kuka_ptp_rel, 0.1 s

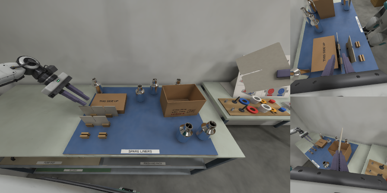R joints -43 94 61 87 -41 73 -27, 492 -389 1162, 48 70 -53, 58 -71 -40, 2. L joints 88 75 -96 76 -54 78 -86, 466 407 925, 8 -55 -83, -99 -15 0, 30. Torso joints 361. Base. Head 9 45. Camera 150 12 1333, 70 11 -71, 15 -99 0

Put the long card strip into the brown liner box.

R: GRIP(0.2)
L: PTP_REL {A1 -1.09, A2 -0.23, A3 -0.16, A4 -0.38, A5 0.23, A6 -0.92, A7 -0.83}
